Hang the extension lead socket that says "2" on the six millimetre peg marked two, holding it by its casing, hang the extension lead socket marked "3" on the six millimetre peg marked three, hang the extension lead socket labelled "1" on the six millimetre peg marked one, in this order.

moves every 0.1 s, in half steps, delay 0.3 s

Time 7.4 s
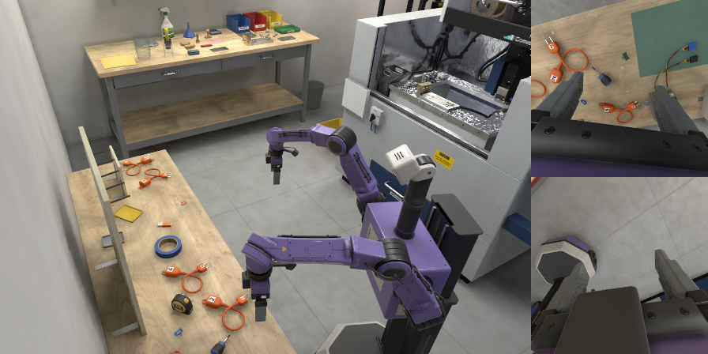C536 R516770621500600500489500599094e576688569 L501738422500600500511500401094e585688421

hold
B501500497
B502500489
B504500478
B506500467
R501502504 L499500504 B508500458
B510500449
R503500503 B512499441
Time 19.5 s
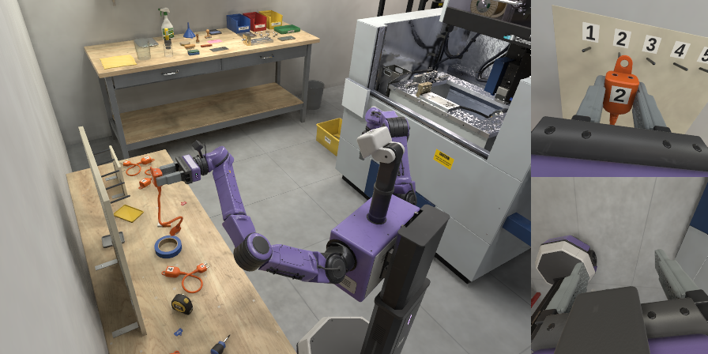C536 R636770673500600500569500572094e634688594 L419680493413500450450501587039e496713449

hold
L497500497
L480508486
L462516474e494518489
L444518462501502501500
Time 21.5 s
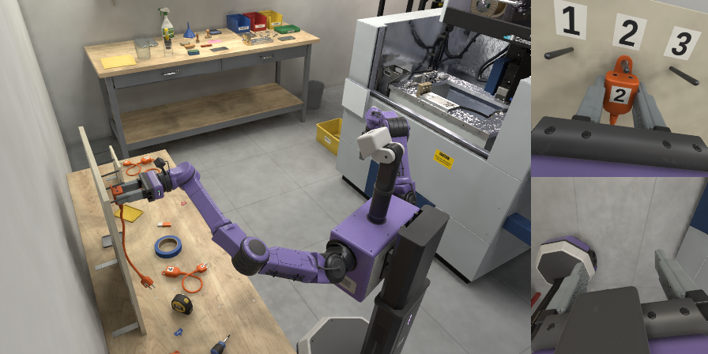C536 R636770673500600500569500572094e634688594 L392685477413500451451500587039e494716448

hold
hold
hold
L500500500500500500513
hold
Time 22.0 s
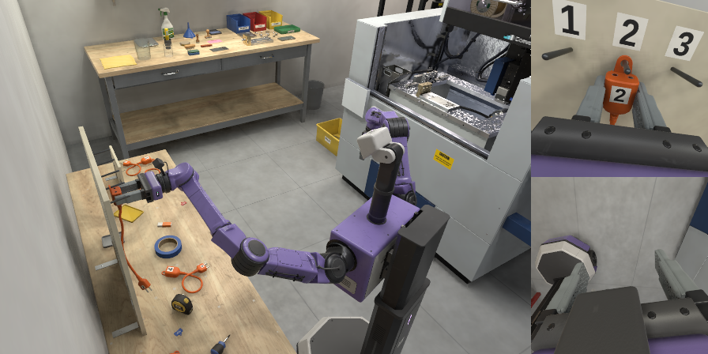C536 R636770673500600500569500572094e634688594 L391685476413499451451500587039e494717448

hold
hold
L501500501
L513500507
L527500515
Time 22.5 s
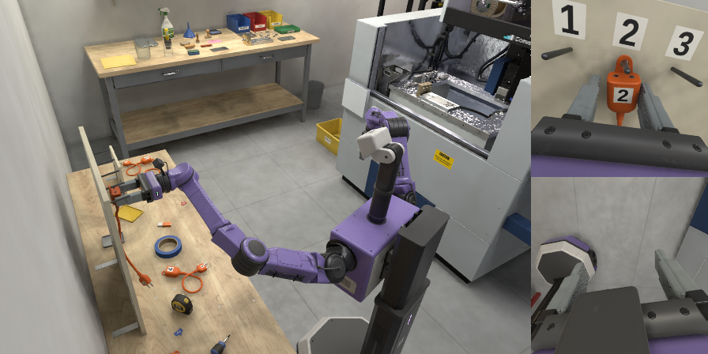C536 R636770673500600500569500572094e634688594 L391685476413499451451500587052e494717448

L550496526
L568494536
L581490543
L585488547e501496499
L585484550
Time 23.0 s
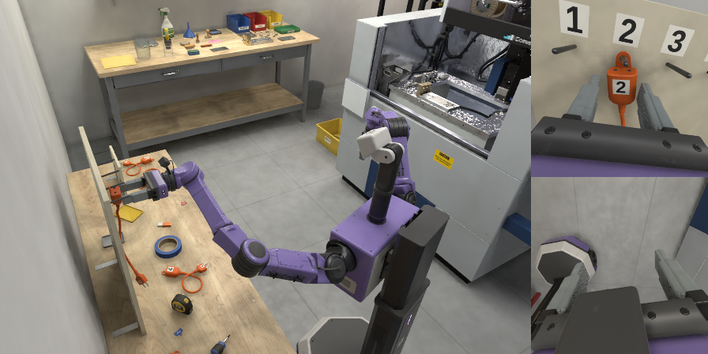C536 R636770673500600500569500572094e634688594 L396685480413499451451500587052e494717447

L585482550
L577482544
L565484536
L544490524
hold
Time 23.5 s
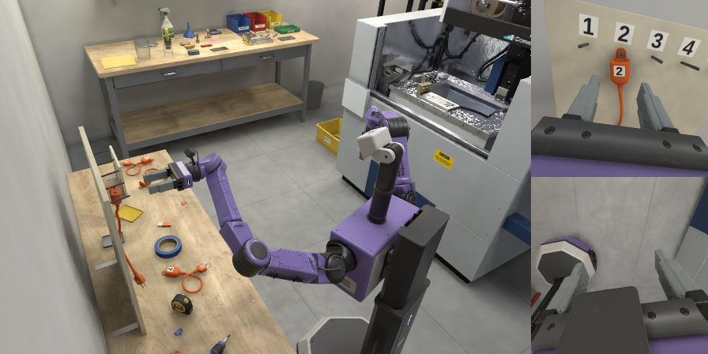C536 R636770673500600500569500572094e634688594 L414683490412499452452500588052e495716446

hold
L500500500
hold
hold
hold
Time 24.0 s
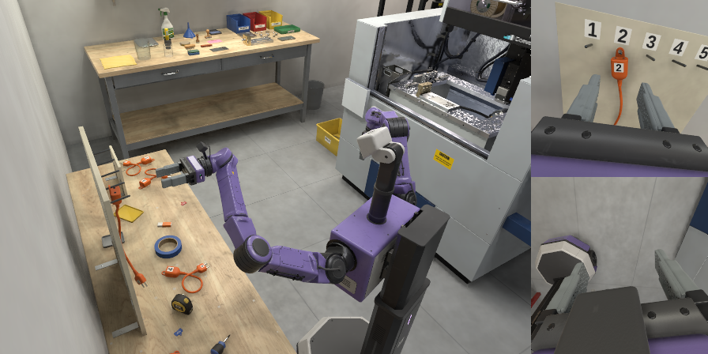C536 R636770673500600500569500572094e634688594 L422681494413499451451500587052e496714448

B501500499
B508500496
B519500489
B532499482
B543499475
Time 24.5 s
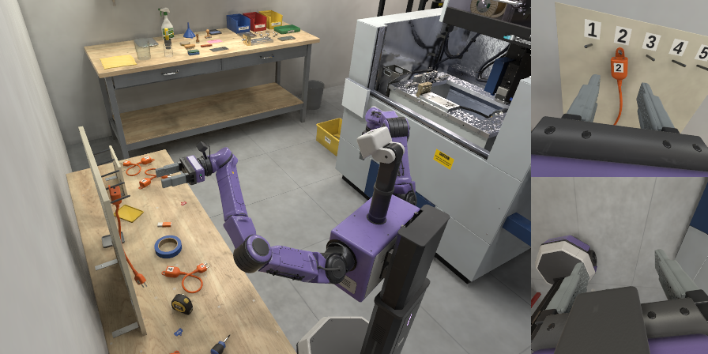C536 R636770673500600500569500572094e634688594 L421681494413500451451499587052e496714448

L496502510 B553499472
R500502503 B559498468
B563498465
L500500503 B564498465
B562498467
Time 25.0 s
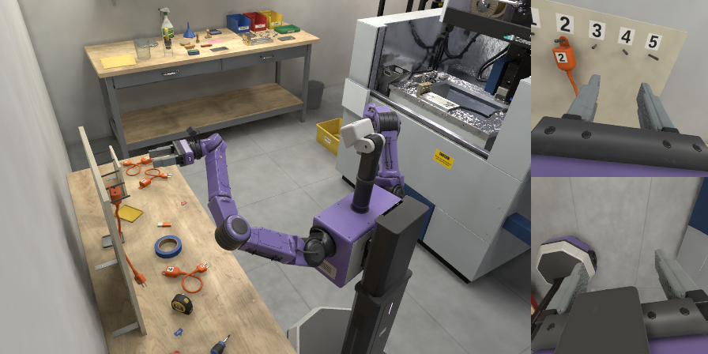C536 R635770686500600500575500566094e627688605 L407681525409500459459499591052e480714470

B557498468
B550499473
B541499478
B530499484
R501498496 L503498491 B517500491
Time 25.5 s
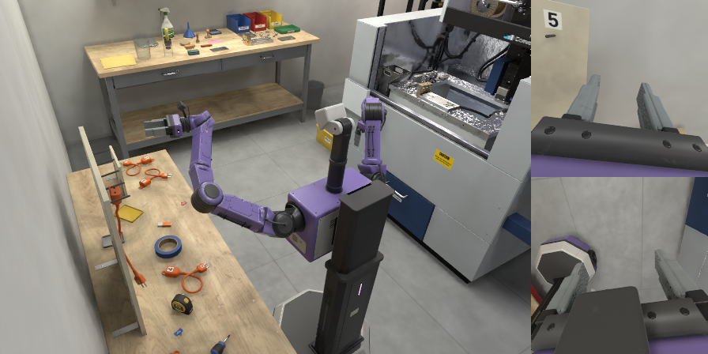C536 R637770706500600500583500556094e619688627 L389681577404500471471500596052e455714512

B507500498
L503496489 B510500499
B522500497
B536500495
B547499494
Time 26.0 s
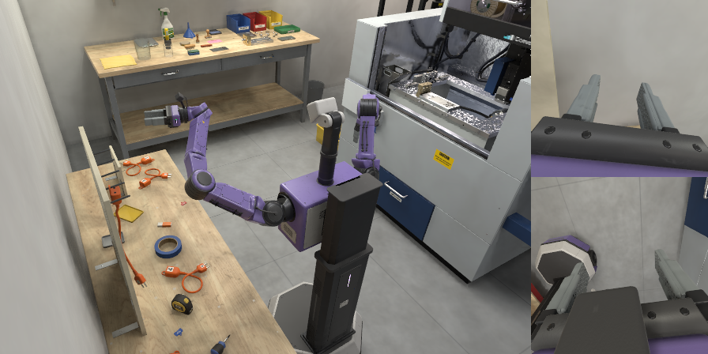C536 R637770713500600500585500553094e615688637 L385681593403499474474500597052e446714530

R496504507 B555499494
B560500494
B563500494
B564499492
B561499492
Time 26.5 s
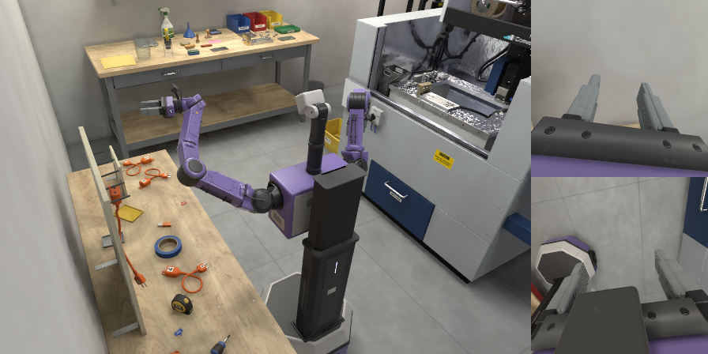C536 R628770732500600500586500551094e607688653 L374681617403499477477500597052e435714549

B554500494
B546500496
B535500496
B523500496
B510500498
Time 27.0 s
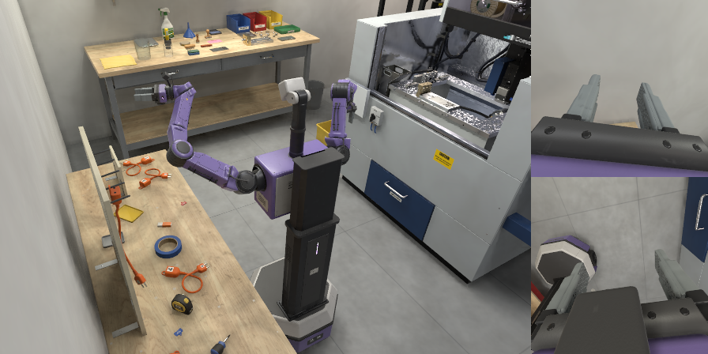C536 R616771758500600500587500549094e592688680 L359681650402500479479500598052e418714581

hold
hold
hold
hold
hold
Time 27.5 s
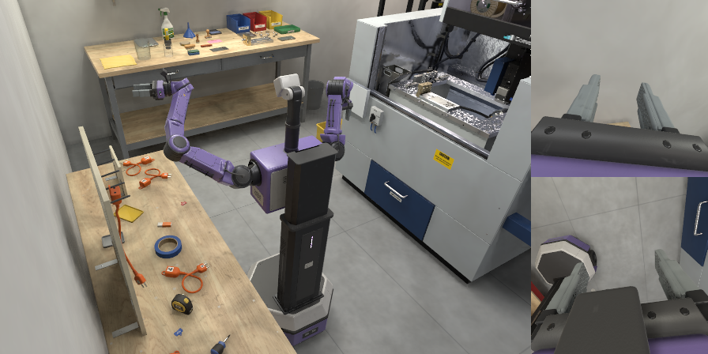C536 R614770764500600500588500548094e588688689 L356681658402499480480500598052e413714591

hold
hold
hold
hold
hold
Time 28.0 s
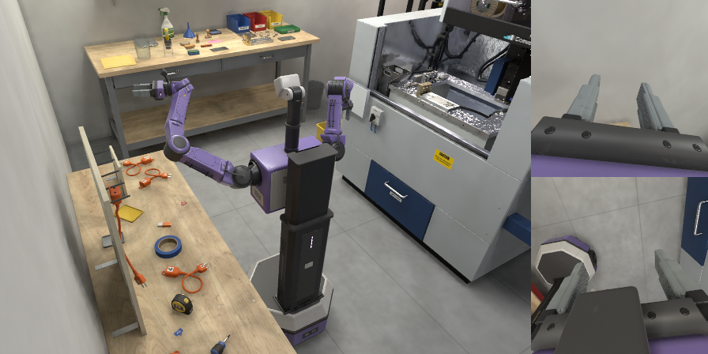C536 R614770764500600500588500548094e588688689 L356681658402500480480500598052e413714591

L494510503501500496500
L483540509504500487500
L465586519510500473500
L451640527517496457500
L444688529526490442500
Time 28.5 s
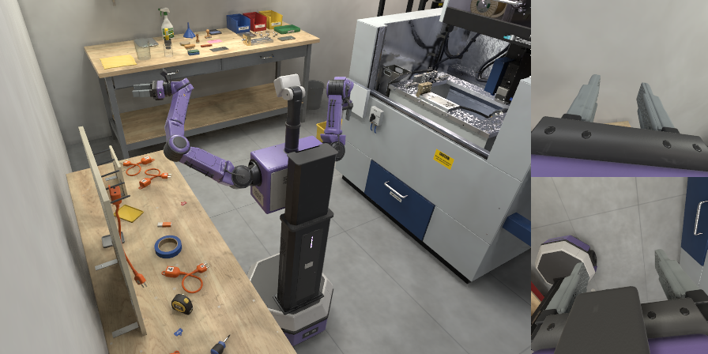C536 R614770764500600500588500548094e588688689 L355682658402501480480499598052e413714591

L449728523533480429500e493518533
L465754513540468422500
L487760502542454420500
L513750493543444422500
L531726488542436429500
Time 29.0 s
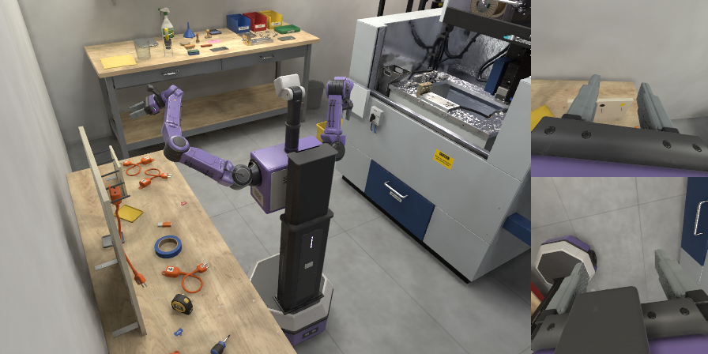C536 R614770764500600500588500548094e588688689 L345717663411540477471492595052e411717596

L542692485536432437500
L547654487531436449500
L542616491522444460500
L532578495515460473500
L518542498508476483500
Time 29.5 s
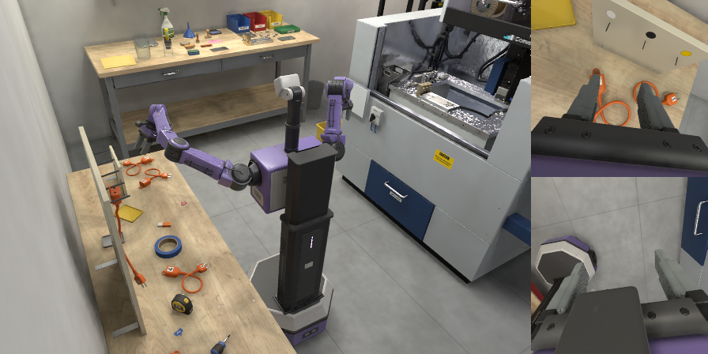C536 R614770764500600500588500548094e588688689 L348767661458585467429492570052e409724604

hold
L501504499
hold
L501500499500500500500
hold
